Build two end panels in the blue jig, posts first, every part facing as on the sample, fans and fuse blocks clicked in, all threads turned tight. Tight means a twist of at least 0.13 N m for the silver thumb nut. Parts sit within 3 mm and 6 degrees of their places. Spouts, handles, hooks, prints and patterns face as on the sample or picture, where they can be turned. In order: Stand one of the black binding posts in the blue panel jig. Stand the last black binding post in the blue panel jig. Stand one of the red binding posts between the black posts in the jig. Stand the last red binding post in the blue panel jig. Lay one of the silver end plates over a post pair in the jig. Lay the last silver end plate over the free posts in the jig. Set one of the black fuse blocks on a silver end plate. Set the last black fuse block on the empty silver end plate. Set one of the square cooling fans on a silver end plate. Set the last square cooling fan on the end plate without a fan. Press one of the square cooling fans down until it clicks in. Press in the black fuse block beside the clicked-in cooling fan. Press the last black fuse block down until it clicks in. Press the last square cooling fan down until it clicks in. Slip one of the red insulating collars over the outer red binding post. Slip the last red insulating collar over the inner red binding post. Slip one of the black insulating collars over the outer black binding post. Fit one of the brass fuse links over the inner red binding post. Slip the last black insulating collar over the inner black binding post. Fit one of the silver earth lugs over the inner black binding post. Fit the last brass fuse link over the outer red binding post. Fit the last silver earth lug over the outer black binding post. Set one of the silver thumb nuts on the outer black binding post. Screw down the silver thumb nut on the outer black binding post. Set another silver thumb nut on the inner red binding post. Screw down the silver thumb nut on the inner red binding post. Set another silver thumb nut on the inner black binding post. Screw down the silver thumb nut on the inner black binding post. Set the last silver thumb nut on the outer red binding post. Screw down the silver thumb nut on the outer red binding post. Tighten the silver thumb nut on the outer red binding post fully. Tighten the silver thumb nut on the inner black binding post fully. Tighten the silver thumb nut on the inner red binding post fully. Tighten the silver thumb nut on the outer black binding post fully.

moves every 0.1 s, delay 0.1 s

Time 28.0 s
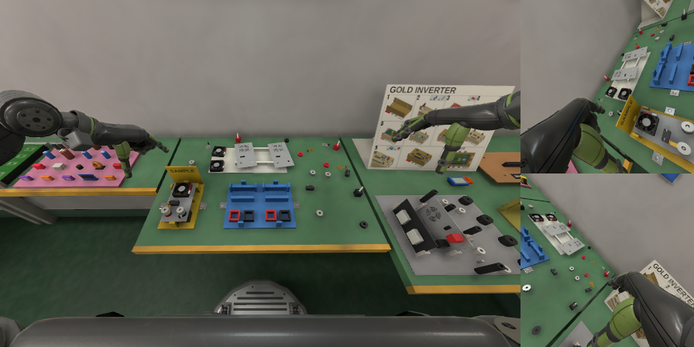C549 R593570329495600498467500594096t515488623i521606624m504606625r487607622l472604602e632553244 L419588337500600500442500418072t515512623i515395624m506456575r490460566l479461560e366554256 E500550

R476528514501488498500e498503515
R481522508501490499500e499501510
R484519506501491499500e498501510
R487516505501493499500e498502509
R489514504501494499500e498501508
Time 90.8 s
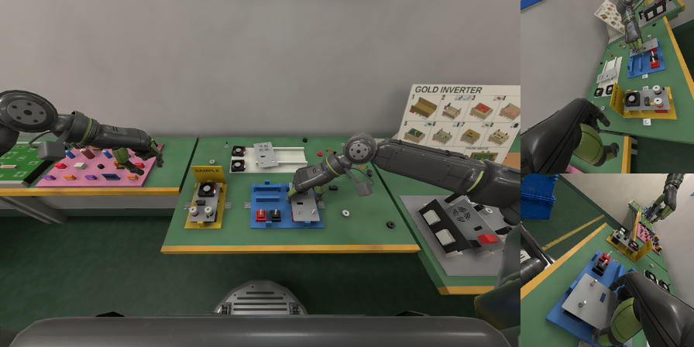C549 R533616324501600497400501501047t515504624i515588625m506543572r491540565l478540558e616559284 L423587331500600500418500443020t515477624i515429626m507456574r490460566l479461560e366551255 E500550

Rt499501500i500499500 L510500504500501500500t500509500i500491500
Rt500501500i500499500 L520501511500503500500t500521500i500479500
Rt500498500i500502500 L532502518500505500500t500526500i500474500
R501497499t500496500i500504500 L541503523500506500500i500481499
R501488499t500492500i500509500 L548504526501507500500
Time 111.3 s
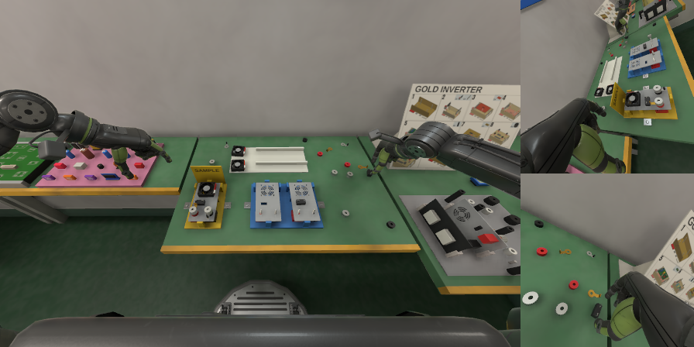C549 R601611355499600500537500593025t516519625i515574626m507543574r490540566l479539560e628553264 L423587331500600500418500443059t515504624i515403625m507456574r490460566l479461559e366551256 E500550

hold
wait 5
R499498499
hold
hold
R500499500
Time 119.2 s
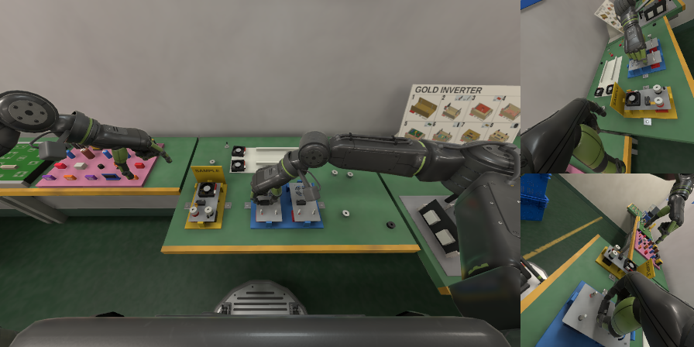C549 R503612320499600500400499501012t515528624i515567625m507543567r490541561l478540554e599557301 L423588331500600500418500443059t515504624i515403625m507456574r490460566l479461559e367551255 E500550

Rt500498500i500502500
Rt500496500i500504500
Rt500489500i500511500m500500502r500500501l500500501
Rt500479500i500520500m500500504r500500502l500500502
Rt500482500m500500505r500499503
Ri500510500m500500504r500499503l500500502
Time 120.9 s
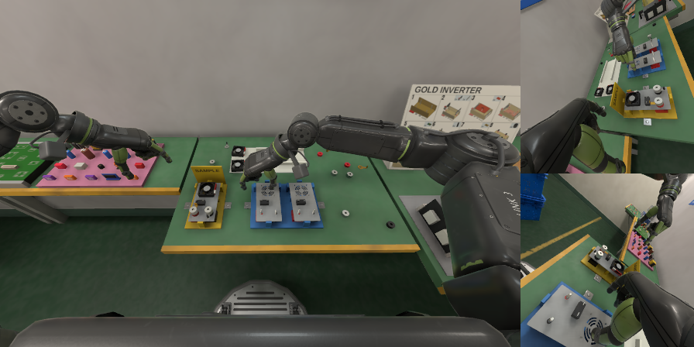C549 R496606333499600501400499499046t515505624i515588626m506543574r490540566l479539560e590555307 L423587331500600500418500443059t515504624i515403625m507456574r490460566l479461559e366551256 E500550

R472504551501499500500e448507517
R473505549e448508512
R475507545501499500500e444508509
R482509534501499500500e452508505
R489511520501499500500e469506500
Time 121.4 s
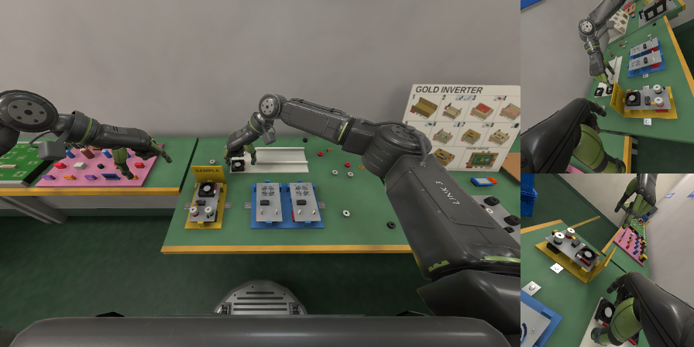C550 R482608359500600500400500497046t515505624i515588626m506543574r490540566l479539560e563558315 L423587331500600500418500443059t515504624i515403625m507456574r490460566l479461559e367551255 E500550

R496509509
hold
hold
R501499499
hold
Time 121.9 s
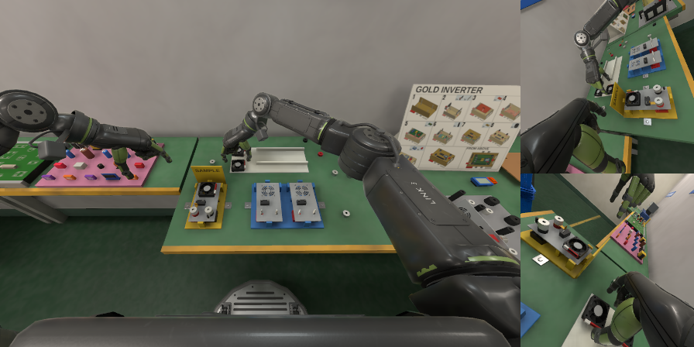C550 R479612365500600500400500496046t515505624i515588626m506543574r490540566l479539560e554560315 L423587331500600500418500443059t515504624i515403625m507456574r490460566l479461559e367551255 E500550

R501504499
R501512499
R502516499
R501513499
R501508499
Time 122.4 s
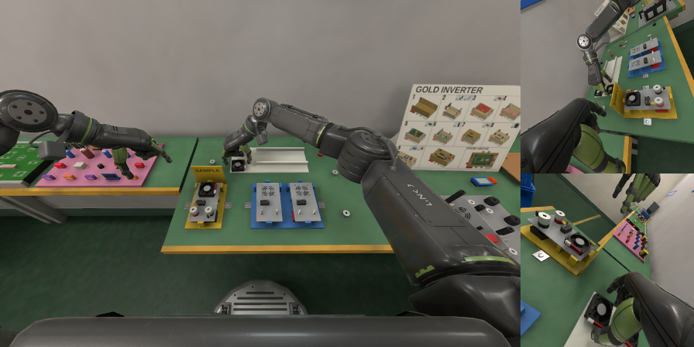C550 R479616365500600500400500496046t515505624i515588626m506543574r490540566l479539560e554563315 L423587331500600500418500443059t515504624i515403625m507456574r490460566l479461559e367551255 E500550

R501503499
hold
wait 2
Rt500504500i500496500
hold
Rt500504500
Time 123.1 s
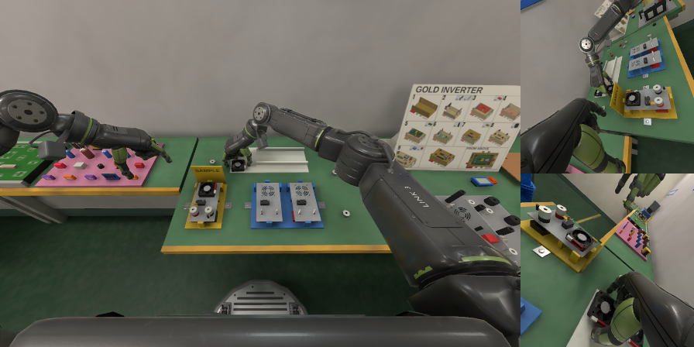C550 R479619365500600500400500496042t515508624i515585626m506543574r490540566l479539560e553564314 L423587331500600500418500443059t515504624i515403625m507456574r490460566l479461559e367551255 E500550

Rt500504500i500496500
Rt500504500i500496500
Ri500496500
Rt500504500i500496500
Ri500495500
Rt500503500i500495500
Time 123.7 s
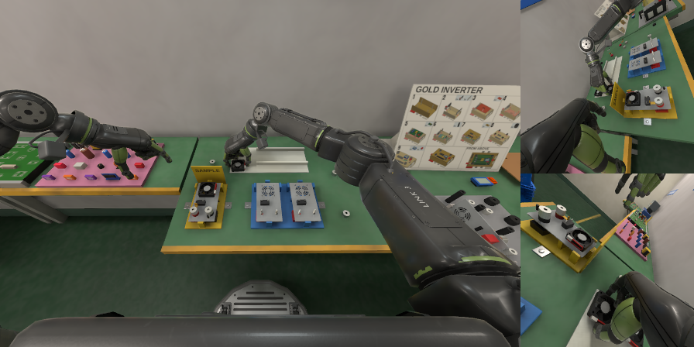C550 R479619365500600500400500496034t515512624i515580626m506543574r490540566l479539560e553564314 L423587331500600500418500443059t515504624i515403625m507456574r490460566l479461559e367551255 E500550

Rt500504500i500494500
Rt500504500i500498500
Rt500503499i500496499r500500499
Rt501507499i501492498m501500497r500500497l500500498
Rt501508499i501490498
Rt501509499m500500497r500500497l501500497
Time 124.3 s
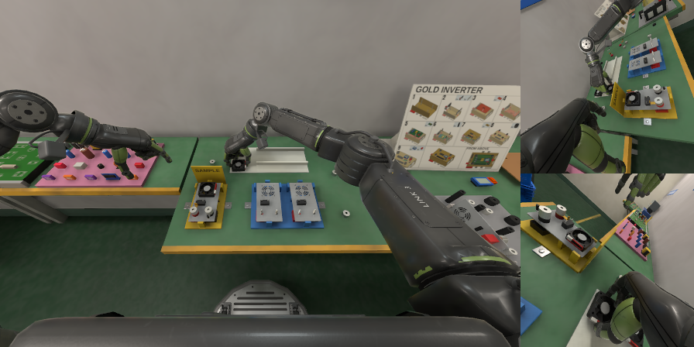C550 R479619365500600500400500496029t515515624i515575625m506543573r490540565l479539559e553564314 L423587331500600500418500443059t515504624i515403625m507456574r490460566l479461559e367551255 E500550

Rm500500497r500500497
Rm500500497r500500497l501500498
Rm500500497r500500497l500500498
Rm500500497r500500497l500500498
R502494498
R505485496m500500497r500501497l500501498
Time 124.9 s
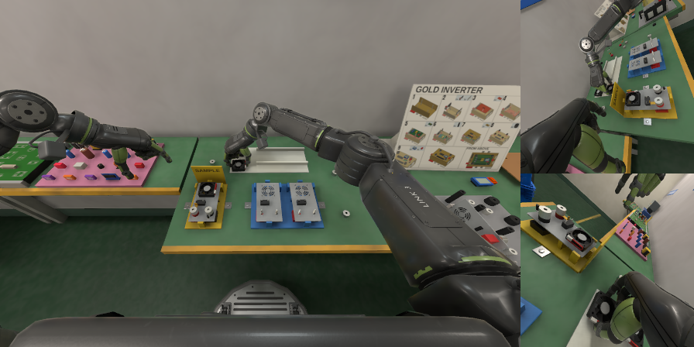C550 R479619365500600500400500496029t515515624i515575625m506543568r491540560l479539555e553564314 L423587331500600500418500443059t515504624i515403625m507456574r490460566l479461559e367551255 E500550

R515479491501501500500
R530479482e546488497
R544482474500501500500m500501498r499501499l500501498e559489492
R550486470e560491487
R552491468499501500500
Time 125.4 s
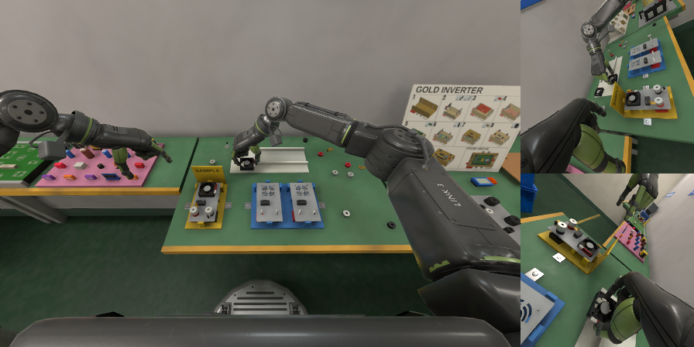C550 R493609357500600502400500498029t515515624i515575625m506544564r490541557l479541552e578558311 L423587331500600500418500443059t515504624i515403625m507456574r490460566l479461559e367551255 E500550

R552493468499502500500m500501499r500501499l500501499
R553493468
R553494468e551494468
R550497470499501500500r500502499
R546499473
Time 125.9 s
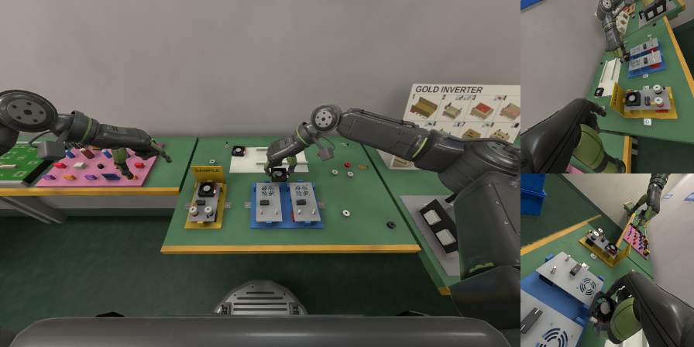C550 R517606342500600502400500500030t515515624i515575625m506545563r490542556l478542551e601557299 L423587331500600500418500443059t515504624i515403625m507456574r490460566l479461559e367551255 E500550

R536503479
R522507487500500499500
R509507494
R503503498
R501500499
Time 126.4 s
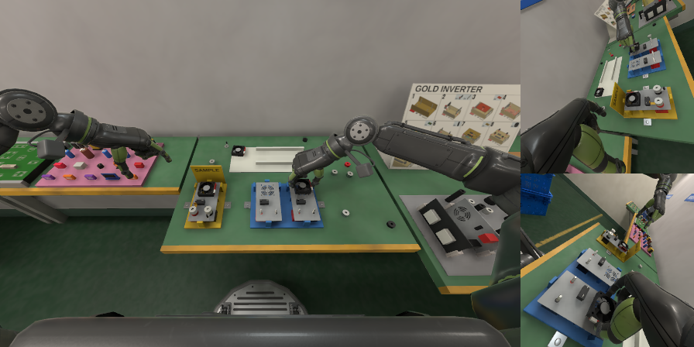C549 R532608333500600502400500501030t515515624i515575625m506545563r490543556l478542551e614557287 L423587331500600500418500443059t515504624i515403625m507456574r490460566l479461559e366551256 E500550

hold
hold
hold
R501500500
R502501500499499500500
hold
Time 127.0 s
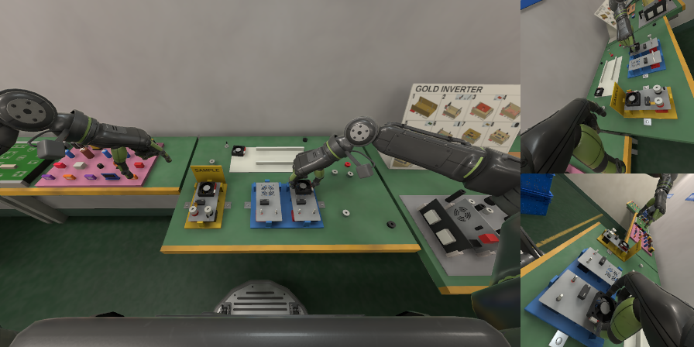C549 R533609333501600501400501501030t515515624i515575625m506545563r490543556l478542551e614557287 L423587331500600500418500443059t515504624i515403625m507456574r490460566l479461559e366551256 E500550

hold
R500501499
R500503499
R501504499
R501503499
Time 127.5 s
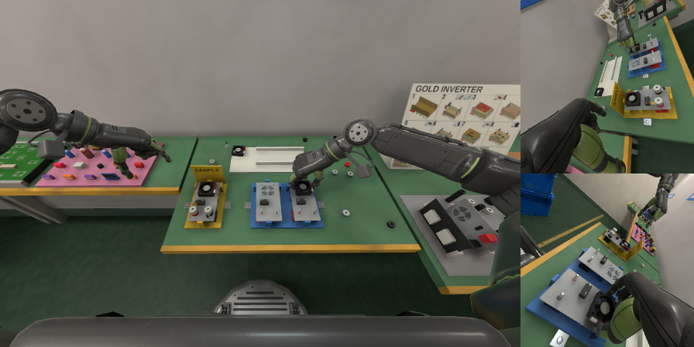C549 R533610332501600500400501500030t515515624i515575625m506545563r490543556l478542551e614558287 L423587331500600500418500443059t515504624i515403625m507456574r490460566l479461559e366551256 E500550

R501502499
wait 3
Rt500505500i500496500
Rt500499500i500499500
Rt500498500i500502500
Rt500496500i500504500
R501499500t500490500i500512500m500499503r500499502l500499501
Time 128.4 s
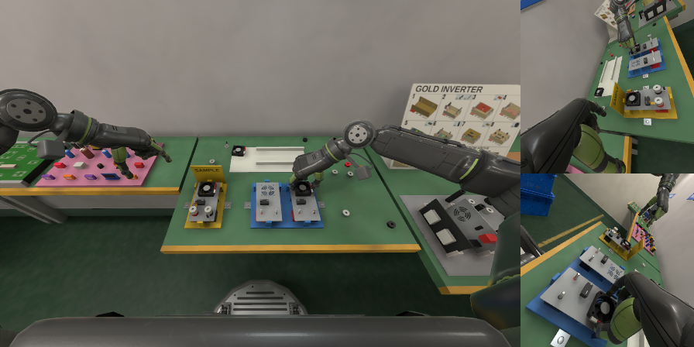C549 R533611332501600501400501500033t515513624i515578625m506545563r490543556l478542551e614558287 L423587331500600500418500443059t515504624i515403625m507456574r490460566l479461559e366551256 E500550

Rt500492500m500499506r500496504l501497503
Rr500499505l500499504
Ri500502500m500500506r500499503l500499503
Rm500500505r500500506l500499506
R500499499m500499505
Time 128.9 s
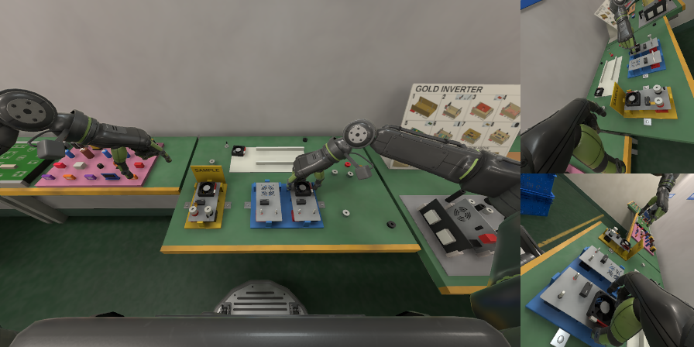C549 R533611333501600500400501500046t515505624i515588625m506544570r490541560l478540555e614558287 L423587331500600500418500443059t515504624i515403625m507456574r490460566l479461559e366551256 E500550

Rr500499505
Rm500500502
R500493500501500501500
R498484501
R489481509501501500500
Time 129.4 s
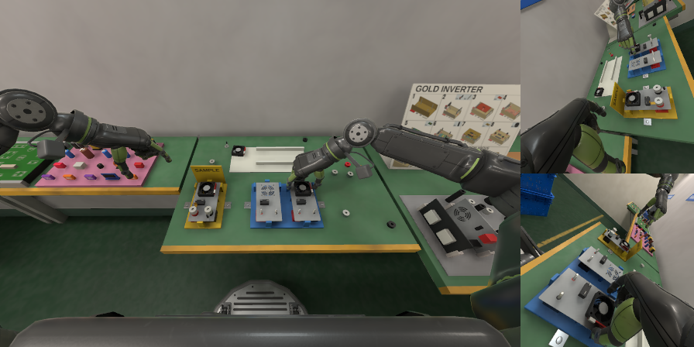C549 R533609333500600501400500500046t515505624i515588625m506544574r490540566l478539559e614558287 L423587331500600500418500443059t515504624i515403625m507456574r490460566l479461559e366551256 E500550

R474486523503502499500e478491524
R463493534504502499500
R458498538505503500500
R457501539505503500500
R457501539505503500500
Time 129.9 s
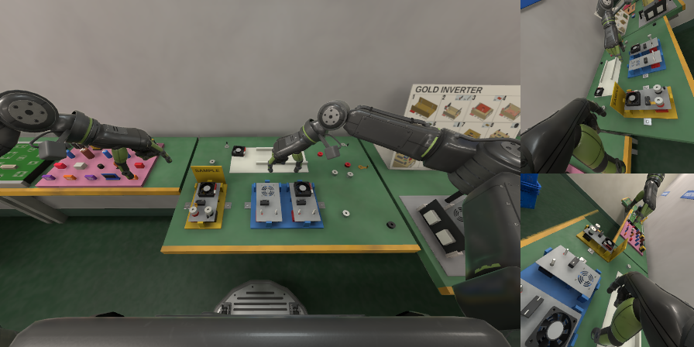C550 R514605351501600507400501504046t515505624i515588625m506544574r490540566l478539559e596556303 L423587331500600500418500443059t515504624i515403625m507456574r490460566l479461559e367551255 E500550

R457502539505503500500e453500524
R457503539506503501500e451499521
R457503540506503500500
R457503540506503500500
R459505537506503500500
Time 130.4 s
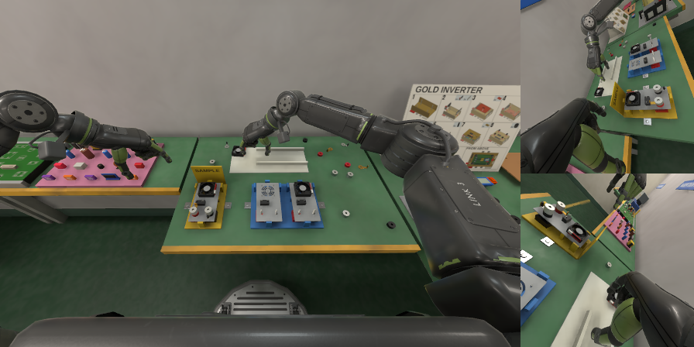C550 R493607371502599515400501509046t515505624i515588625m506544574r490540566l478539559e575556312 L423587331500600500418500443059t515504624i515403625m507456574r490460566l479461559e367551255 E500550

R463507534505503501500
R472509526504502501500
R484510515503501500500
R494508506
hold
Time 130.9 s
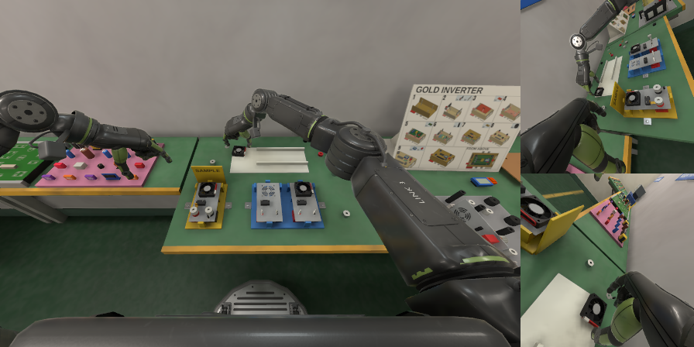C550 R478612385503598520401500512046t515505624i515588625m506544574r490540566l478539559e546560314 L423587331500600500418500443059t515504624i515403625m507456574r490460566l479461559e367551255 E500550

R502500500
hold
hold
R500507499
R500515499
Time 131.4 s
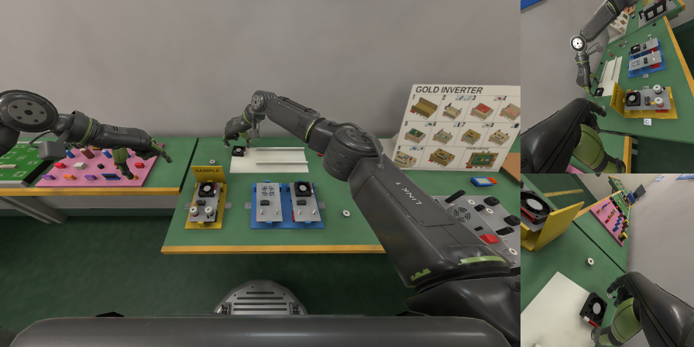C550 R478612385503598521401500513046t515505624i515588625m506544574r490540566l478539559e545560314 L423587331500600500418500443059t515504624i515403625m507456574r490460566l479461559e367551255 E500550

R501516499
R501511499
R501505499
R501501499
hold
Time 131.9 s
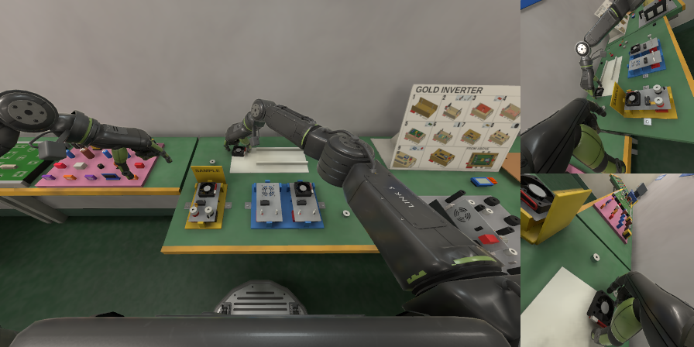C550 R478619385503598521401500513046t515505624i515588625m506544574r490540566l478539559e543564314 L423587331500600500418500443059t515504624i515403625m507456574r490460566l479461559e367551255 E500550

hold
hold
hold
R501498498
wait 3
Rt500505500i500495500
hold
Rt500505500i500495500
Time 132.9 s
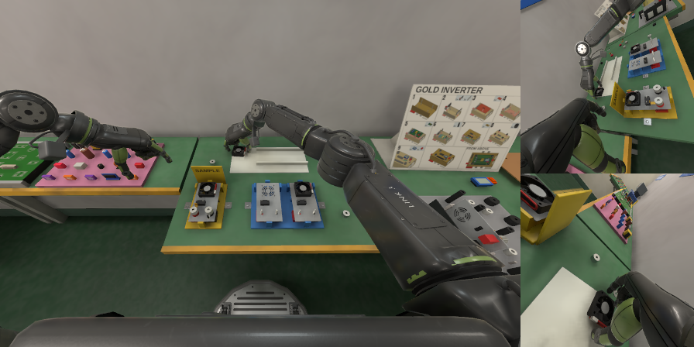C550 R478619385503598521401500513045t515506624i515587625m506544574r490540566l478539559e543564314 L423587331500600500418500443059t515504624i515403625m507456574r490460566l479461559e367551255 E500550

Rt500505500i500495500
Rt500504500i500495500
Rt500504500i500495500
Rt500504500i500495500
Ri500495500
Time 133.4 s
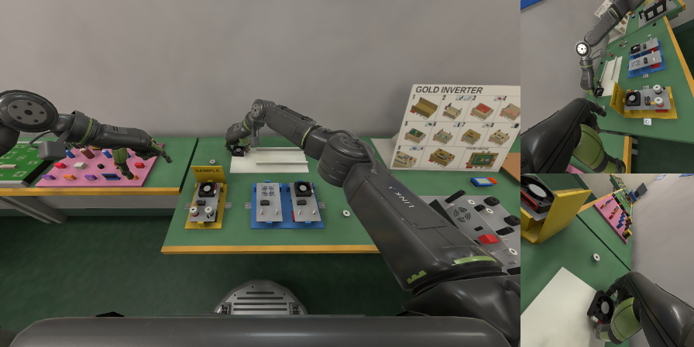C550 R478619385503598521401500513033t515513624i515579625m506544574r490540566l478539559e543564314 L423587331500600500418500443059t515504624i515403625m507456574r490460566l479461559e367551255 E500550

Rt500504500i500495500
Rt500503500i500497500
Rt501507499i501493499m500500497r500500498l501501498
Rt501509499i501492499r500500497
Rt501510499i501490498m500500497l501501497
Rm500500497r500500497
Rm500500497r500500497l500500498
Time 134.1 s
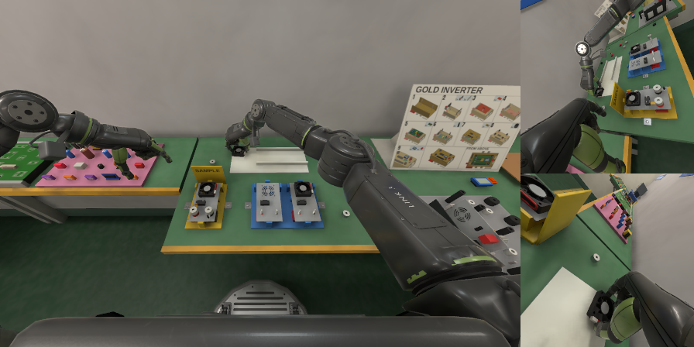C550 R478619385503598521401500513029t515515624i515575625m506544571r490540563l479540557e543564314 L423587331500600500418500443059t515504624i515403625m507456574r490460566l479461559e367551255 E500550

Rm500500497r500500497l500500498
hold
R502494496i501492499m500500497r500500497l500501498
R504487493
R509483485e531490503
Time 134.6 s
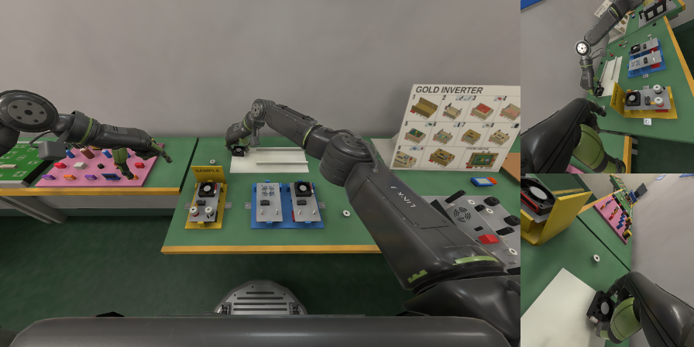C550 R478618385503598521401500513029t515515624i515575625m506544567r491540559l479540554e544563314 L423587331500600500418500443059t515504624i515403625m507456574r490460566l479461559e367551255 E500550

R515484473500498501500m500500497r500501498l500501498e545488503
R520486463500497501500
R524487455500497500500
R527489450500497500500m500501499r499501499
R527490449499497500500
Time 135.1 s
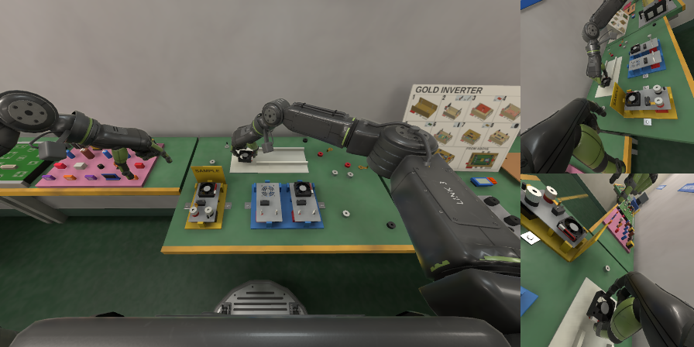C550 R487610367502598522400500509029t515515624i515575625m506544563r491541557l478542551e568558314 L423587331500600500418500443059t515504624i515403625m507456574r490460566l479461559e367551255 E500550

R527491449499497500500e544488486
R527491448499497500500r500502499
R527493450499497500500
R524495455499497499500
R520500464
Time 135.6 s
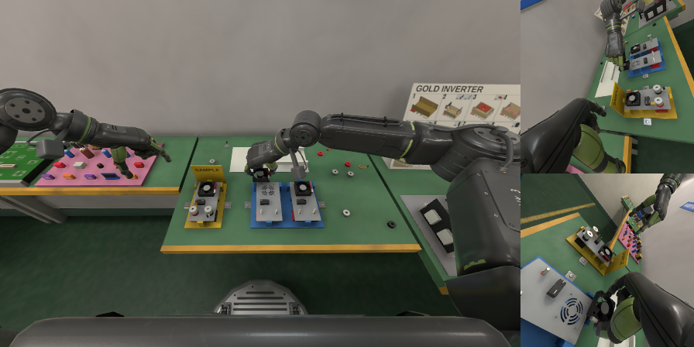C549 R501606341500598522400499504030t515515624i515575625m506545563r490543556l478542551e593552305 L423587331500600500418500443059t515504624i515403625m507456574r490460566l479461559e367551255 E500550

R513504477500499500500
R506506488500499500500
R502504495
hold
R501499499
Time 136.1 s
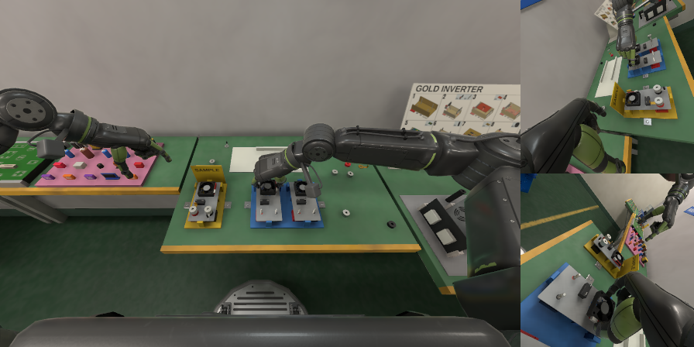C549 R505608332500598522400500502030t515515624i515575625m506545563r490543556l478542551e600553300 L423587331500600500418500443059t515504624i515403625m507456574r490460566l479461559e367551256 E500550

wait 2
R502501500500499500500
R502502501
R502501500
R501500499
R501501499
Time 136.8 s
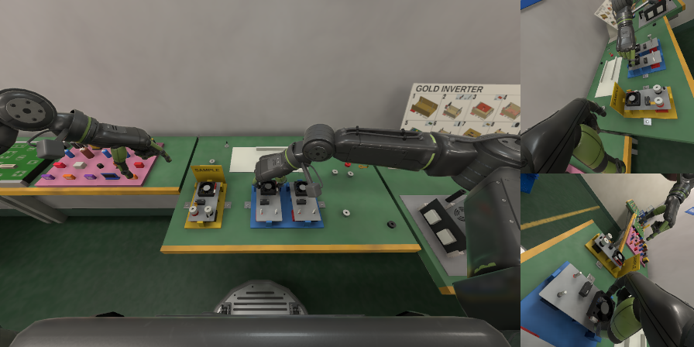C549 R505609332500598522400500501030t515515624i515575625m506545563r490543556l478542551e600553300 L423587331500600500418500443059t515504624i515403625m507456574r490460566l479461559e367551256 E500550

R501503499
R501504499
R501503499
hold
hold
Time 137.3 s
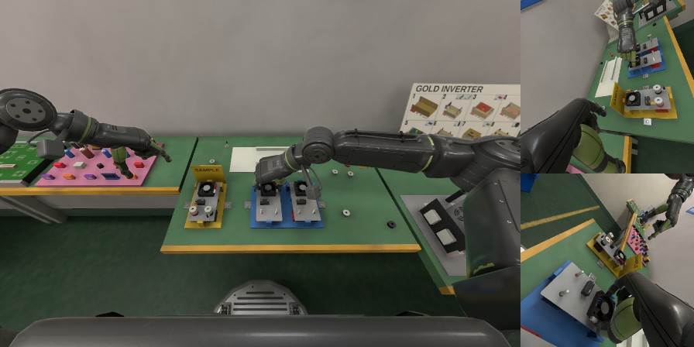C549 R506610332500598522400500501030t515516624i515575625m506545563r490543556l478542551e600554300 L423587331500600500418500443059t515504624i515403625m507456574r490460566l479461559e367551255 E500550

Rt500508499
Rt500504500i500496500
Rt500499500i500501500
Rt500497500i500503500
Rt500495500i500504500
Rt500491500i500510500m500499504r500499502l500499502
Rt500494500i500508500m500500506r500498506l500499503
Rm500500506r500499505
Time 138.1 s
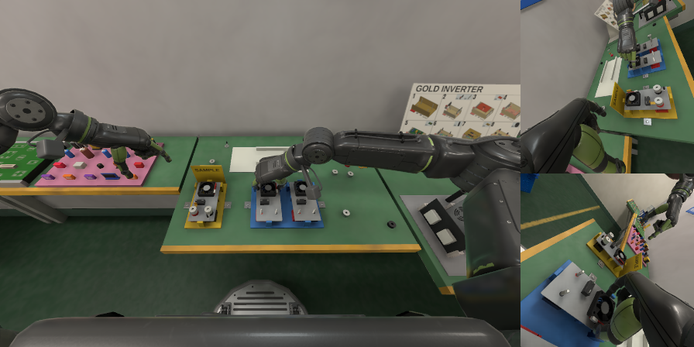C549 R506610332500598522400500501037t515510624i515581626m506545564r490543556l478542552e600554300 L423587331500600500418500443059t515504624i515403625m507456574r490460566l479461559e367551256 E500550

Rm500500506r500499503l501498505
Rm500499505r500500502
Rm500499504r500500502l500499504
R501493499t500501500r500500502l500500502
R501485499m500500501r500500502l500500502
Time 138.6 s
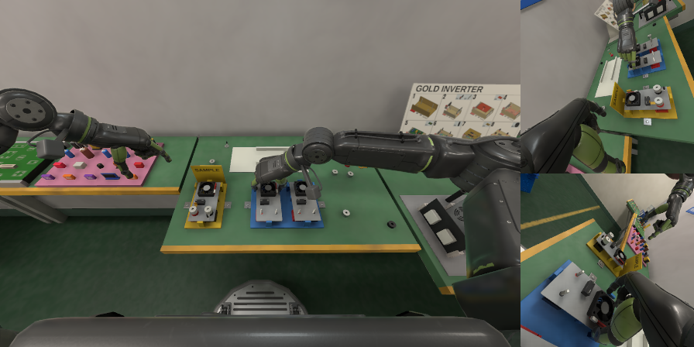C549 R506610332500598522400500501043t515507624i515586625m506544573r490541562l479539558e600554300 L423587331500600500418500443059t515504624i515403625m507456574r490460566l479461559e367551256 E500550

R501479500496500500500r500500502e498487502
R501477501492500500500r500500502
R500481501489500501500
R501488501488500500500r500499501
R501492501490500500500
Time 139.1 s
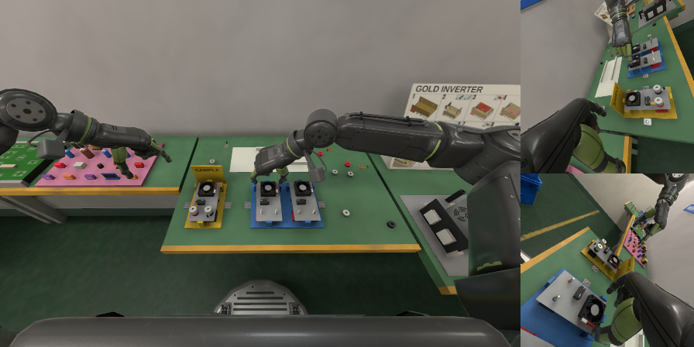C549 R505601332500599512400500501042t515507624i515586625m506543574r490541565l478539560e599550301 L423587331500600500418500443059t515504624i515403625m507456574r490460566l479461559e367551256 E500550

R501495500494500500500
R501497499497500500500
hold
hold
hold
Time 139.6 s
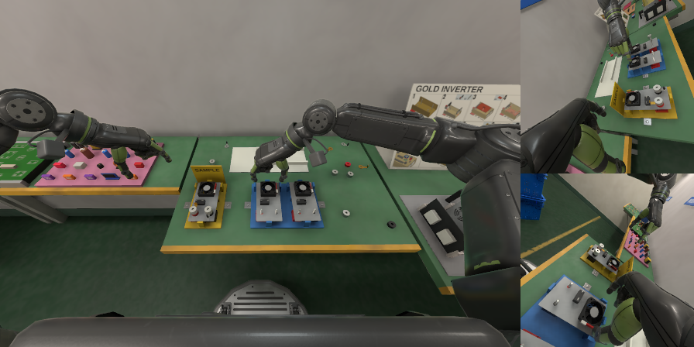C549 R506599332500600501400500501042t515508624i515586625m506543574r490540566l478539560e598550302 L423587331500600500418500443059t515504624i515403625m507456574r490460566l479461559e367551255 E500550

hold
hold
R501500500
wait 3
Rt501501500i500501500
Rt518510501i501511499m499500510r500500502
Rt545533493i504534490m498517538r499503524l501498507
Rt554556476i507547480m497564550r495536552l495513535
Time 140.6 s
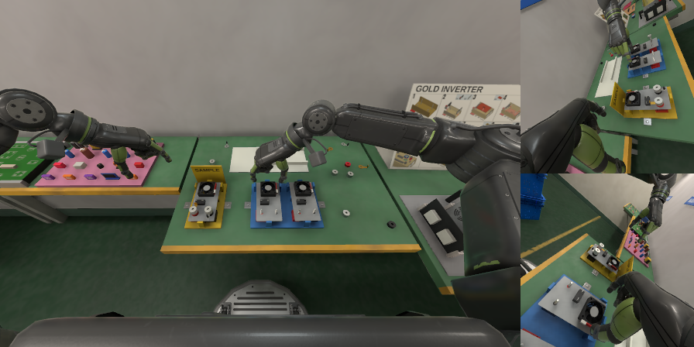C549 R506599332500600501400500501041t525512625i516593625m506543580r490540567l479539560e597550302 L423587331500600500418500443059t515504624i515403625m507456574r490460566l479461559e367551255 E500550

Rt536572459i508539478m499599525r493589540l484552543
Rt498568456i508525481m500593490r494596511l478578521
Rt485544469i505512489r497567484l484567496
Rt488519486i502502498m501510492l493530488
Rt495501500i496483515m500488509r499506494l499509493
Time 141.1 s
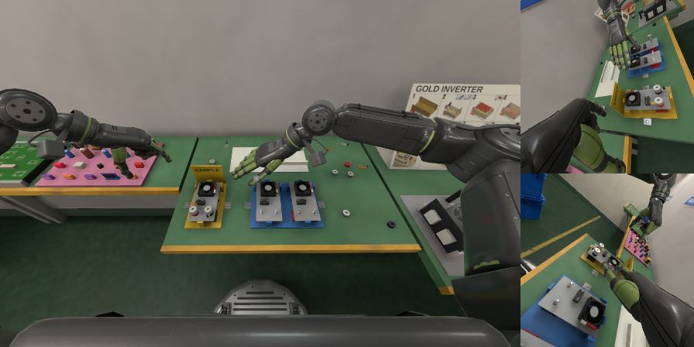C549 R506599332500600501400500501032t561600576i526643598m504651605r483637605l459614594e597550302 L423587331500600500418500443059t515504624i515403625m507456574r490460566l479461559e367551255 E500550

Rt495484510i490453528m499445520r501471515l501491506
Rt486469513i491427523m500408495r505421509l509456511
Rt475458507i496429509m502412464r507405471l517427489
Rt471460497i500455500m503449450r506433452l516437463
Rt477471493r503476456l515469459
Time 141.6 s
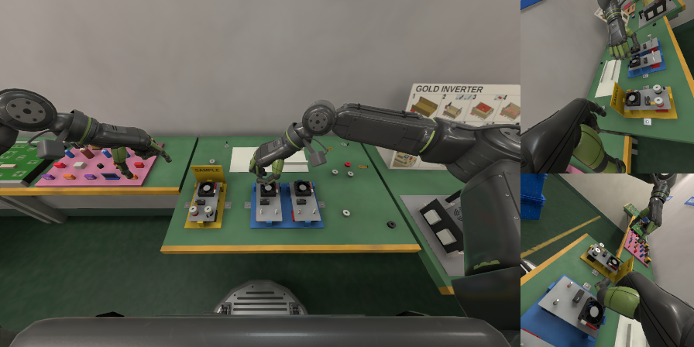C549 R506599332500600501400500501000t540568587i516562628m505549597r489549597l466553596e597550302 L423587331500600500418500443059t515504624i515403625m507456574r490460566l479461559e367551255 E500550

Rt486484495i500495499m500499489l506496477
Rm500500496r500500493l501499492
R501501499t497497499i500495499l500500496
R501506500
R502510500
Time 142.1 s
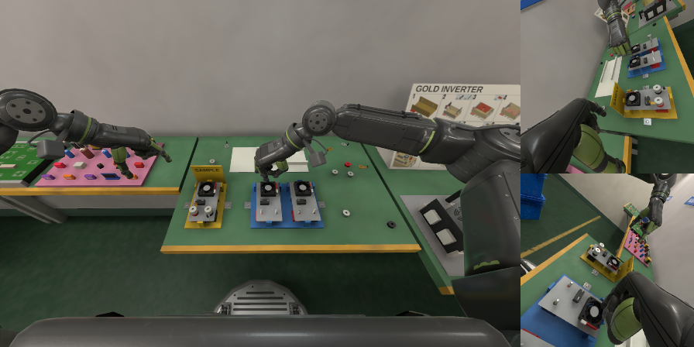C549 R506600332500600501400500501000t521545581i517550625m506544574r490540566l478539560e597550302 L423587331500600500418500443059t515504624i515403625m507456574r490460566l479461559e367551255 E500550

R502510500
R502507499
R501503499
hold
hold
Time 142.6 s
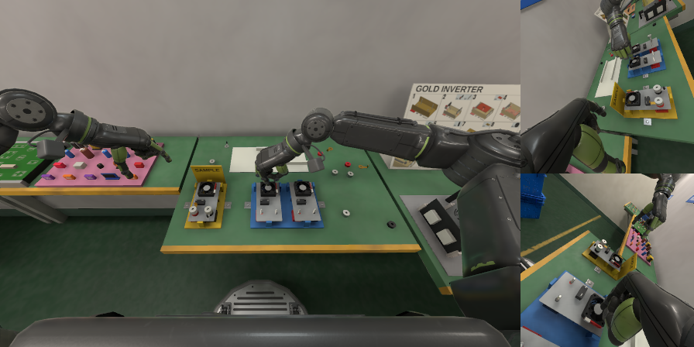C549 R506604333500600501400500501000t521544581i517549625m506544574r490540566l478539560e598553302 L423587331500600500418500443059t515504624i515403625m507456574r490460566l479461559e367551255 E500550

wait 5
R501502499
R501506499
R501507499
R501506499
R501506499
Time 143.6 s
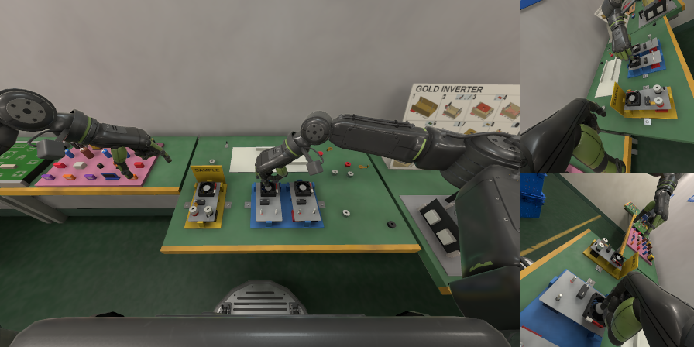C549 R506607333500600501400500501000t521544581i517549625m506544574r490540566l478539560e597554302 L423587331500600500418500443059t515504624i515403625m507456574r490460566l479461559e367551255 E500550

R501507499
R501508499e500500500
R502511499i500501500
R503512499499500500500
R504515498
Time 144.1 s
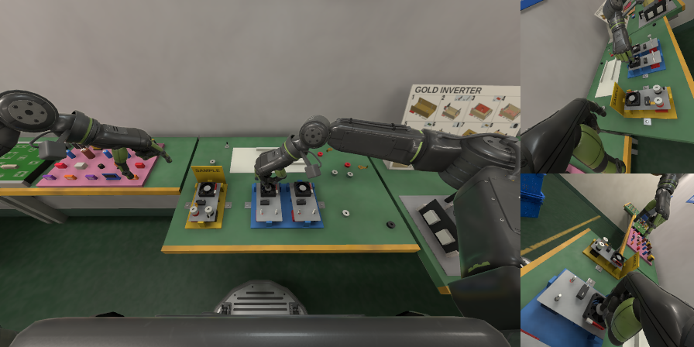C549 R505609334499600502400499501000t521544581i518545623m506544574r490540566l478539560e597555303 L423587332500600500418500443059t515504624i515403625m507456574r490460566l479461559e367551256 E500550

R505516498i499504502
R506517498i499506502
Ri499505502
Ri499506502
Ri499507503
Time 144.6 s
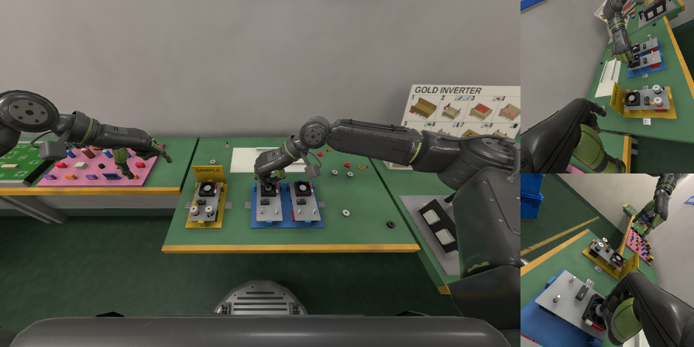C549 R505609334497600502400497501000t521544581i518543622m506544574r490540566l478539560e598556303 L423587332500600500418500443059t515504624i515403625m507456574r490460566l479461559e367551256 E500550

hold
R507516498
R506509498i499508502
R505500497i499508502
R502487491
